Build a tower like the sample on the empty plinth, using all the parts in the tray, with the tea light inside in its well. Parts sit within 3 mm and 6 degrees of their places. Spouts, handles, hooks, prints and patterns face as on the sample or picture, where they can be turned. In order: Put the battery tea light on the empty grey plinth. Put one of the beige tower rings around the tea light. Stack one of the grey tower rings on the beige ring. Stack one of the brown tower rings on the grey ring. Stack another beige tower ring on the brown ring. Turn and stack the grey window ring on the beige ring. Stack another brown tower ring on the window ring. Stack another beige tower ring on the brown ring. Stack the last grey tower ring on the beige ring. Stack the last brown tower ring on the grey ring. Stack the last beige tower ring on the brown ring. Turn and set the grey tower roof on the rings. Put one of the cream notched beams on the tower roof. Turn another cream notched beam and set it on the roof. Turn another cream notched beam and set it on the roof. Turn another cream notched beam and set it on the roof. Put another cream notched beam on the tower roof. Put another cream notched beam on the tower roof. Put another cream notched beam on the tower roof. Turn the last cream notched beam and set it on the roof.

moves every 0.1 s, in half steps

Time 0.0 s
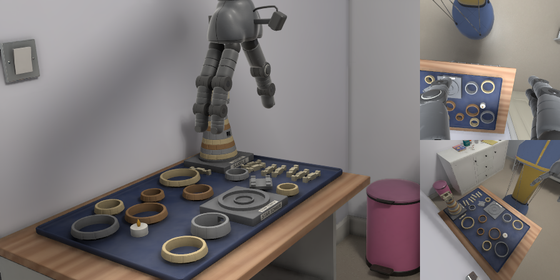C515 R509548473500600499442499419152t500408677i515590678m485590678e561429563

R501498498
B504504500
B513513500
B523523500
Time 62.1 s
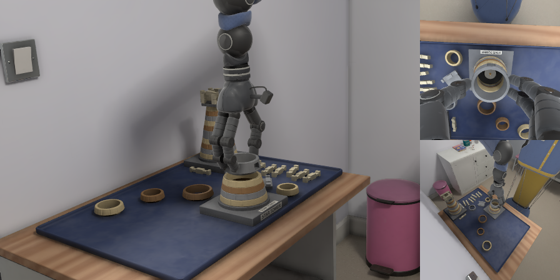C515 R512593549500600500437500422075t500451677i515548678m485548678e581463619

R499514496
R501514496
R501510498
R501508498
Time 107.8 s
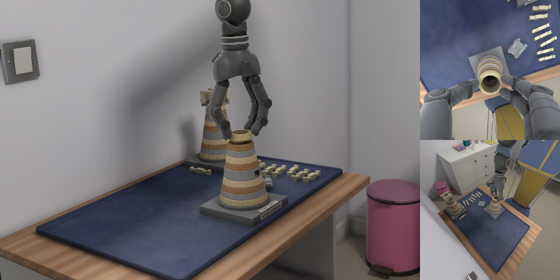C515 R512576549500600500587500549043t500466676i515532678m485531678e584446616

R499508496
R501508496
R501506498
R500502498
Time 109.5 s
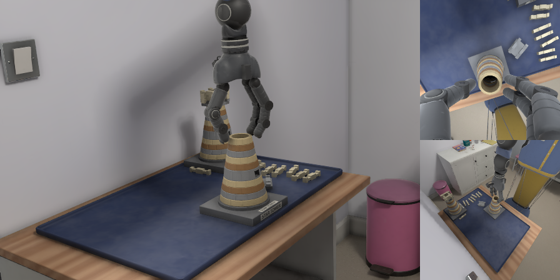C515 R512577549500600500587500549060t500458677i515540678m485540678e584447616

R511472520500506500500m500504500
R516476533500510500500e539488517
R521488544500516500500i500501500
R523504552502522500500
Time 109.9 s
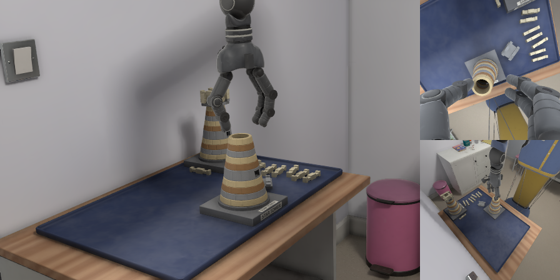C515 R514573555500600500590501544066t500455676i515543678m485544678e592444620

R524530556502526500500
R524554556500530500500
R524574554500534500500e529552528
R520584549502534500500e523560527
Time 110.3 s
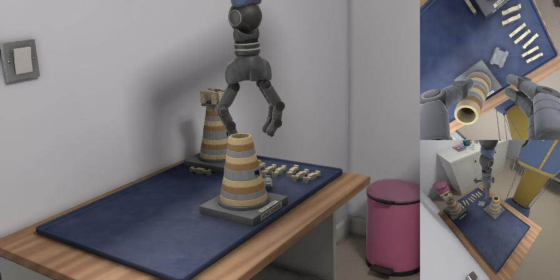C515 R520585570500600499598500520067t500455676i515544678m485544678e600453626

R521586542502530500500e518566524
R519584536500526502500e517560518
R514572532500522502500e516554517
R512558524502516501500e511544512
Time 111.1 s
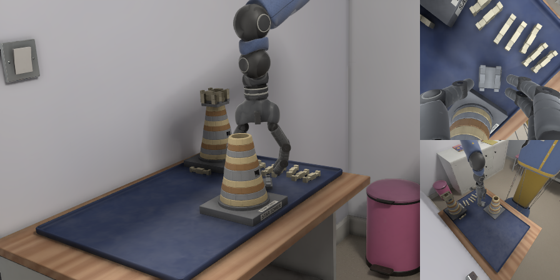C515 R525611581500600499600500494067t500455676i515544678m485544678e604471632

hold
hold
R500498498
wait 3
R501506498
R501518498
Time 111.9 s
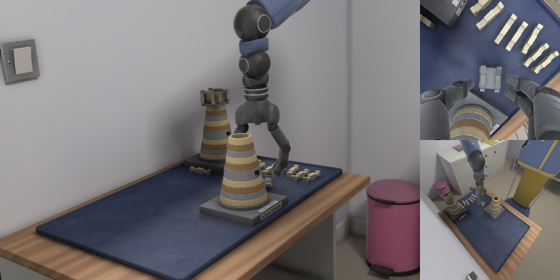C515 R525611582500600500600500494067t500455676i515544678m485544678e604471632

R500528500
R500532500
R501526498
R501514496t500504500i500496500m500496500
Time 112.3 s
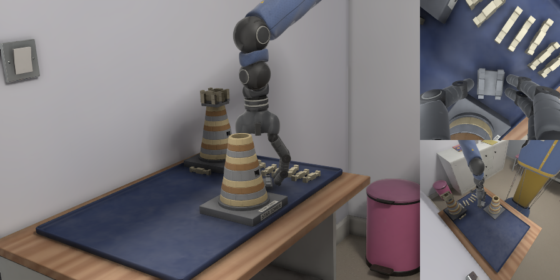C515 R525618582500600500600500494067t500455676i515544678m485544678e603476632

R501506496t500506500i500495500m500494500
R501502498t500503500i500497500m500497500
R500500498t500503500i500497500m500497500
Rt500505500i500495500m500495500
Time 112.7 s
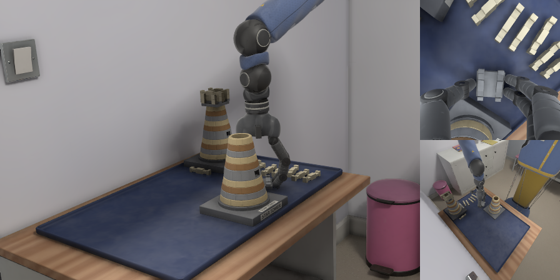C515 R525620582500600500600500494059t500459677i515540678m485540678e602477632

hold
Rt500501500i500499500m500499500
Rt500504499i500498499m500498499
Rt500508498i500495499m500495499
R501494498t500510498i500493499m500493499
R499484494502498500500t500509498
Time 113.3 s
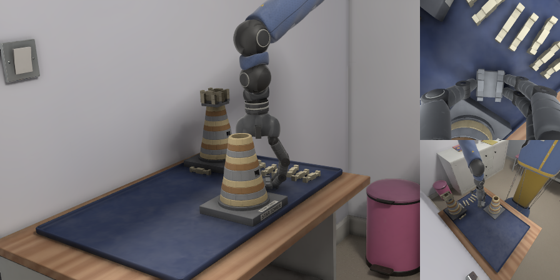C515 R525620582500600500600500494054t500462676i515538678m485538678e602477632

R498470490502494500500i500492499m500492499
R497456486500488500500
R496444484500484500500e501462496
R493432481500478500500e498452492
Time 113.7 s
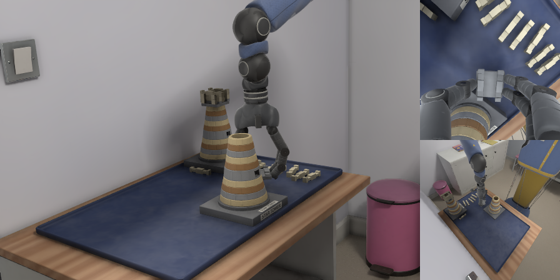C515 R524611580500600500600500502054t500461676i515537678m485537678e602470631

R490422476500472500500e498450490
R489422474500468500500e497448488
R491424473500464498500e497450488
R492426475500464498500e497454488
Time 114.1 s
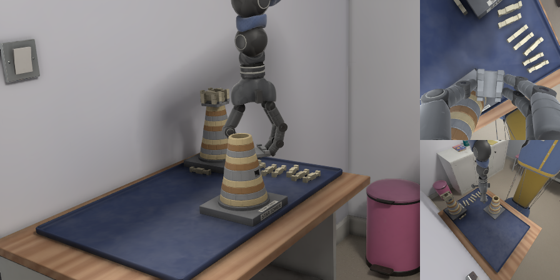C515 R522594574500600500596500527054t500461676i515537678m485537678e602458628

R490426476500464500500
R489428472500464500500
R488430470500464498500
R485436465500464498500
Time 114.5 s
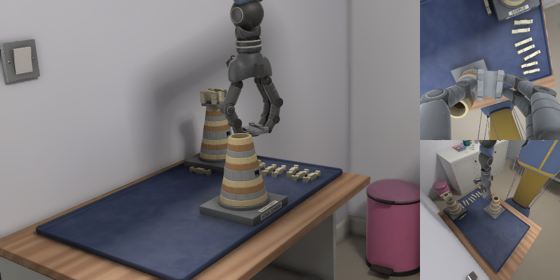C515 R520579569499600500585500552054t500461676i515537678m485537678e601448625

R483446457500464500500e480462476
R481460447500466500500e469468473
R477474442500470498500e461480475
R475486442500476500500e457490476
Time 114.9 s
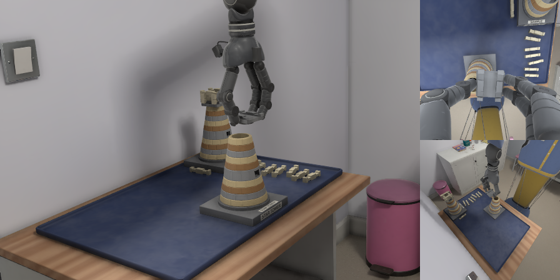C515 R515570558500600500569500573054t500461676i515537678m485537678e594440619

R479494449500482500500
R486500460500488500500
R491502471500494500500
R496500484498498500500
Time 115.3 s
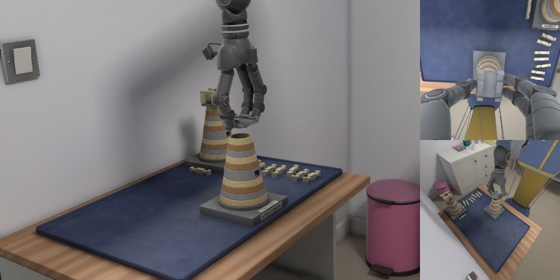C515 R512570550500600501561500579054t500461676i515537678m485537678e586439614

hold
hold
R499496496
hold
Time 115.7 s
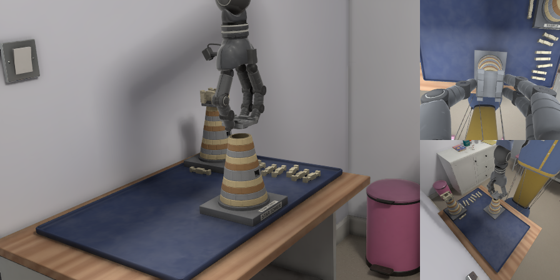C515 R512570549500600500561500579054t500461676i515537678m485537678e586439615

hold
hold
hold
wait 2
R501510498
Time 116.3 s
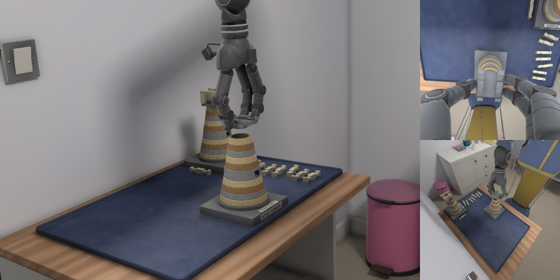C515 R512570549500600500561501579054t500461676i515537678m485537678e586439615

R501522498
R501522498502500500500
R501518498
R501516498
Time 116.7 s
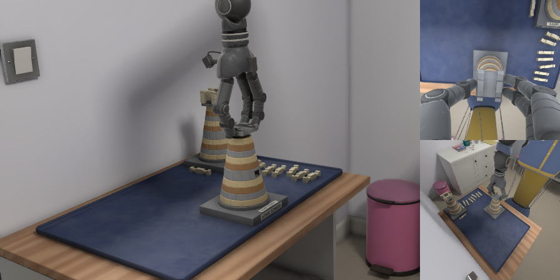C515 R512575549500600500561500579054t500461676i515537678m485537678e584443615

R501512498
hold
hold
hold
hold
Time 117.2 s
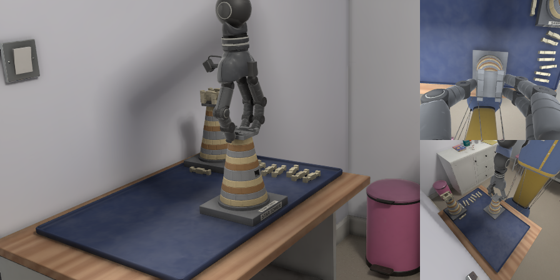C515 R512577549500600500561500579054t500461676i515538678m485537678e584444615

hold
Rt500505499i500496499m500496499
Rt500501500i500499500m500499500
Rt500499500i500502500m500502500
Rt500497500i500503500m500503500
Rt500496500i500504500m500504500
Ri500504500m500504500
hold
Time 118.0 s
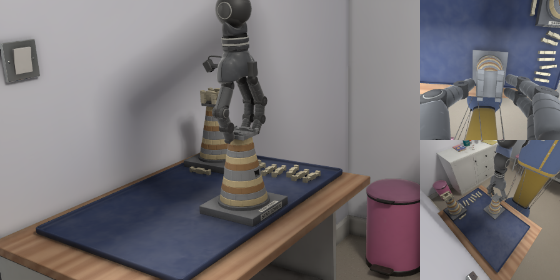C515 R512577549500600500561500579062t500457677i515542678m485541678e584444615

R501494498t500499500
R502486500t500499500
R504476501
R511466510e526478506
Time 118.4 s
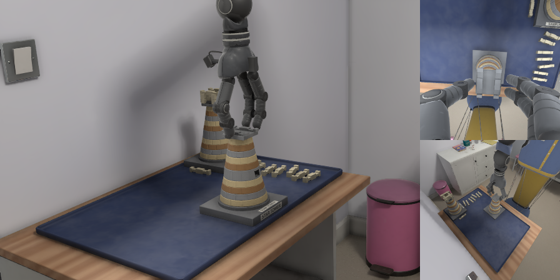C515 R512574550500600500561500579065t500456677i515543678m485543678e585442615

R518460522t500496500i500504500m500504500
R529458536t500495500i500505500m500505500
R537464549i500504500
R543484559
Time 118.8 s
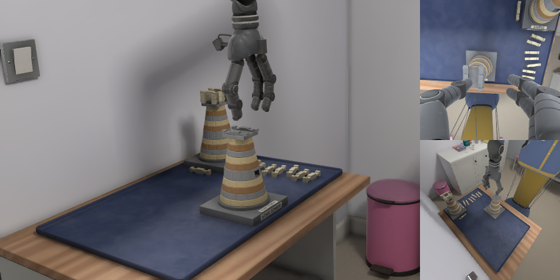C515 R519566560499600500561500579073t500451677i515547678m485547678e597437619

R549504564e572508534
R549524566e568520533
R549540564e561530532
R545554559
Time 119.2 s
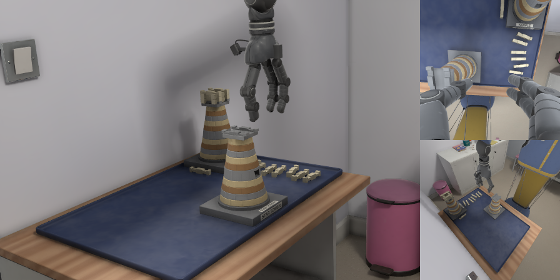C515 R530573575500600500561500579074t500451677i515547678m485547678e612441627

R542562555
R542568555
R542568555
R542566555e555566530
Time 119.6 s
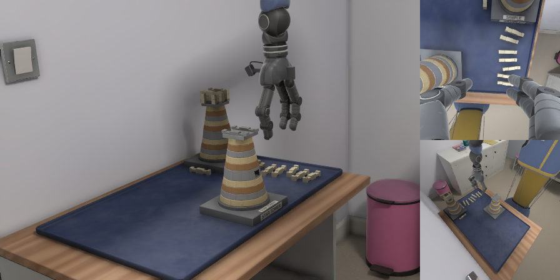C515 R538587587500600500561500579074t500451677i515547678m485547678e623452633

R542566554e561576530
R541566550
R536564547
R528556536e543564516
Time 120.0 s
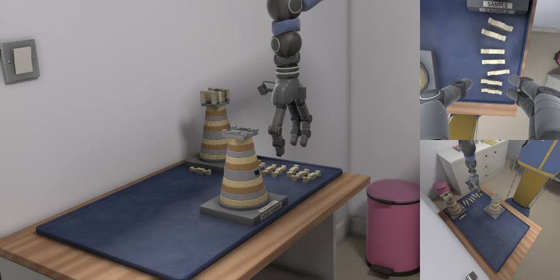C515 R547604600500600500561500579074t500451677i515547678m485547678e633465638

R523548527e541566515
R517534518
R509522510
R505510503500500500500
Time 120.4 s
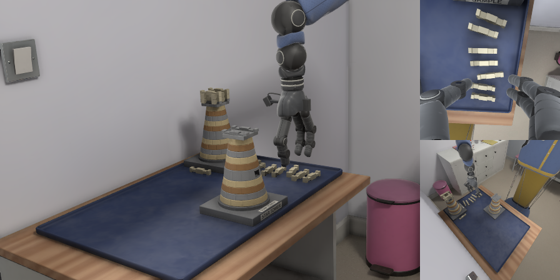C515 R550611604500600500561500579074t500451677i515547678m485547678e638475640

hold
hold
hold
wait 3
R499516494500498500500
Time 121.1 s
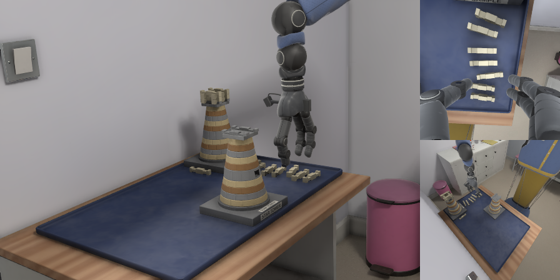C515 R550611605500600500561500579074t500451677i515547678m485547678e639475640

R497534495
R499536496500498500500
R501528496t500504500i500496500m500496500
R501514498t500505500i500495500m500495500
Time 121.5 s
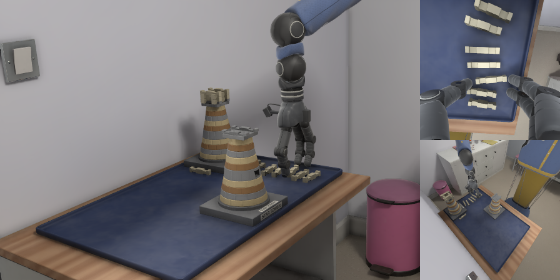C515 R550619604500600500560500580073t500452677i515547678m485547678e636479641

R501504498t500505500i500495500m500495500
Rt500502500i500498500m500499500
R499498496t500505499i500496499m500496499
Rt500508499i500494499m500494499
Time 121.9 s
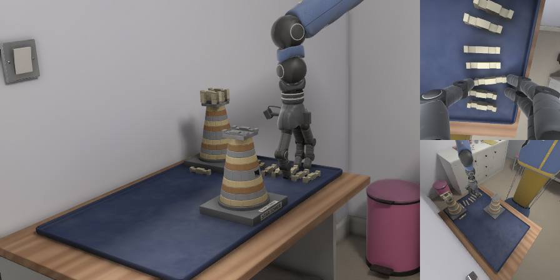C515 R550620604500600500560500580064t500456676i515543678m485542678e636480641

Rt500508499i500494499
Rt500508499i500492499m500495500
Rt500506499i500493499
R500496498t500503500i500494500m500500501
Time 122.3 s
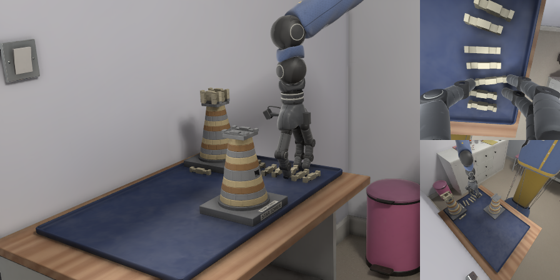C515 R550620604500600500560500580059t500459676i515543678m485536677e636480641

R498486492t500502500i500495500m500502500
R495476487t500501500i500496500m500503500
R488464478e491480498
R484452469502502500500
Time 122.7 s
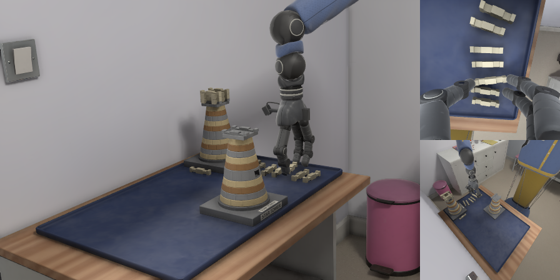C515 R548615602500600500560500580061t500457677i515543678m485538678e635477640

R478438460502504500500i500497500m500502501
R472430453500506500500t500501500
R471426448500506500500m500501500
R467426442500506498500e458460488
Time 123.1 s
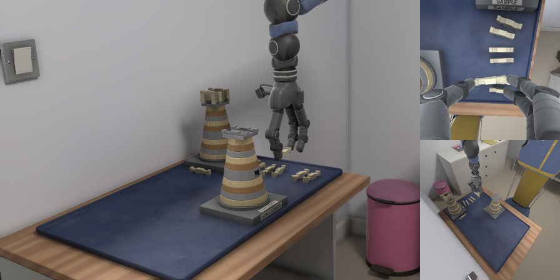C515 R544603593499600500562500578062t500457677i515543678m485540678e629470639

R467426440500506498500e457454486
R467424440500506500500t500502500i500496500e459456483
R469426442500506500500t500503500m500499500
R467426442500508498500i500496499
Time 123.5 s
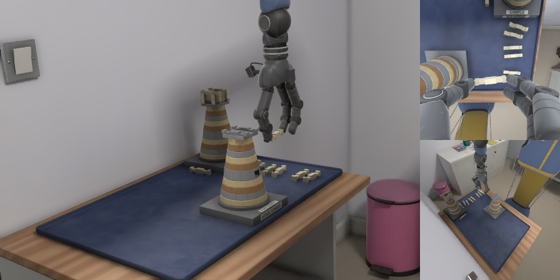C515 R536585579499600501567500575062t500457677i515543679m485540678e619459635

R467430440500508498500e455454478
R461434435498506500500t500502499i500497499e450428465
R460442431500506500500m500501500e443434462
R460452430500506500500e442460467
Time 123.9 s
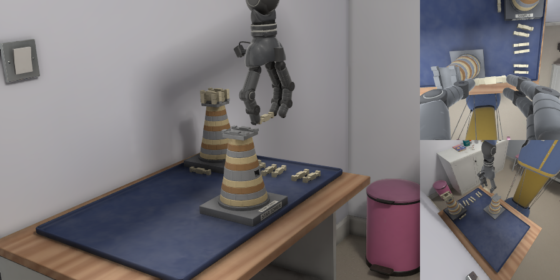C515 R528571565500600501571500571062t500457677i515543678m485539678e607445627

R460470428498506500500e439482470
R460486431500504500500t500503500i500496500m500499500e435494471
R464496439500504500500t500505500i500495500m500498500e442502475
R471504448i500494500e454508482
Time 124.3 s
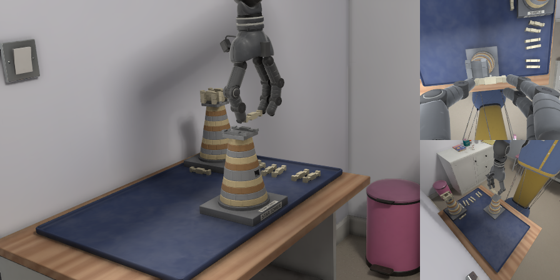C515 R520567550500600501573499568061t500458677i515543678m485539678e593442619

R480506462i500495500e469510489
R489506474t500502500e477510491
R497502486i500496499m500501500e491506498
R499500494t500501499
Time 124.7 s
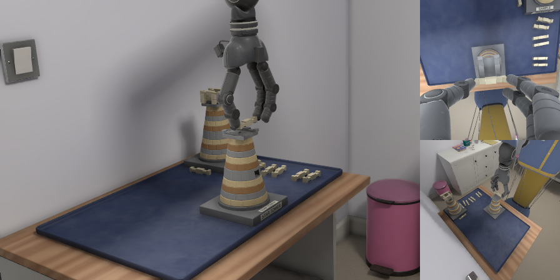C515 R517569545500600501574499568061t500458677i515543679m485538678e587443616

Ri500497499
Rm500501500
Rt500502500
Rt500503500i500496500
Rt500504500i500495500m500499500
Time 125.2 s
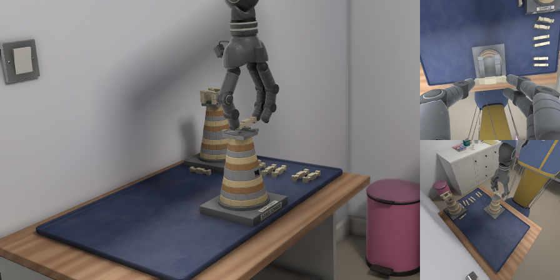C515 R516569545500600500574500568062t500457677i515543678m485539678e586443616

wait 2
Rt500502500i500496500
Rm500501500
Rt500501500i500497499
R501504498500502500500
R501512498m500501500
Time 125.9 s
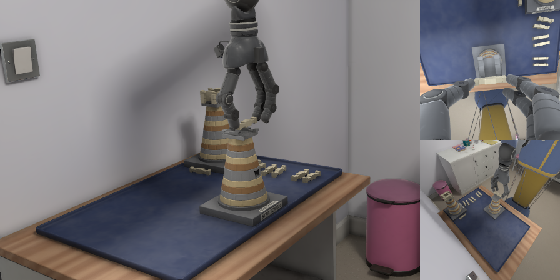C515 R517569545500600500574500567062t500457677i515543678m485539678e587443616

R501514498
R501510498
R501508496
R501506496t500502500
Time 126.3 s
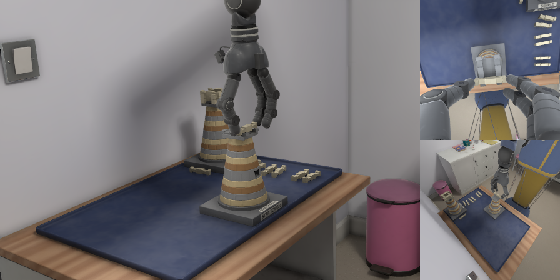C515 R517572545500600500574500567062t500457677i515543678m485540678e586445617

R500502498t500503499i500496500
R500500498
Ri500497500
Rt500502500
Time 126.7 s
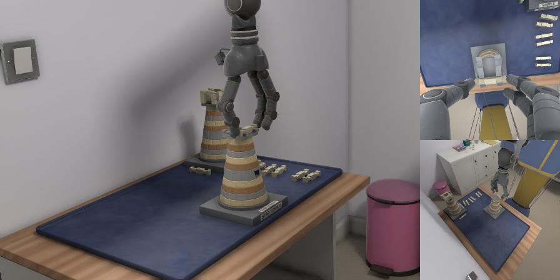C515 R517573545500600500574500567062t500457677i515543678m485540678e585446617

Ri500497500
R501496498t500501500i500499500
Rt500499500i500501500m500501500
Rt500498500i500502500m500503500
Rt500496500i500503500m500504500
R499496496t500496500i500504500m500505500
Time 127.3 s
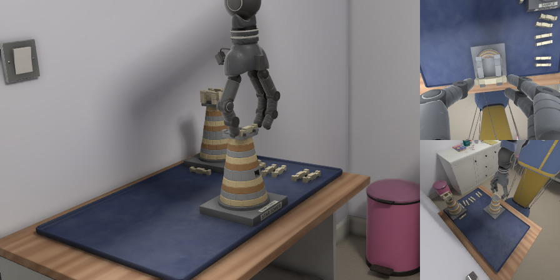C515 R517573545500600500574500567067t500454677i515546678m485543678e586446617

Ri500502500m500505500
R501496498t500497500i500501500m500504500
R504488501t500498500
R508476506
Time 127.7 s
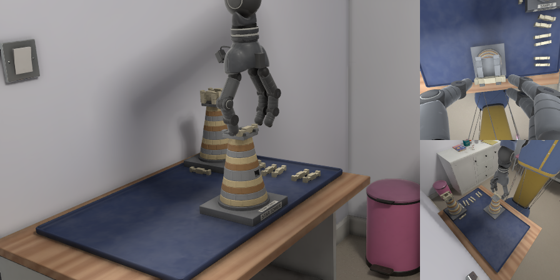C515 R517571545500600500574500567073t500451677i515547678m485547678e586445617

R514468517500498500500
R524468529
R534470545500496500500e563486524
R541478558500494500500e577490528
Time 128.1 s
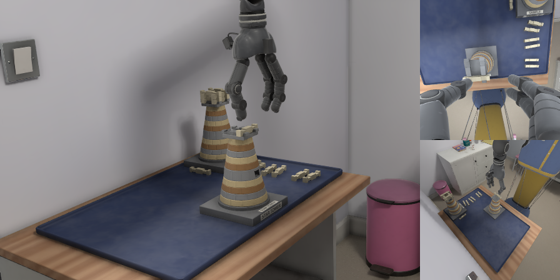C515 R522565552500600500573500569074t500451677i515547678m485547678e597441621

R548498569500492498500e583506535
R553518573500490498500e581522538
R551540572500488500500e575532535
R547556567502488500500e564544534
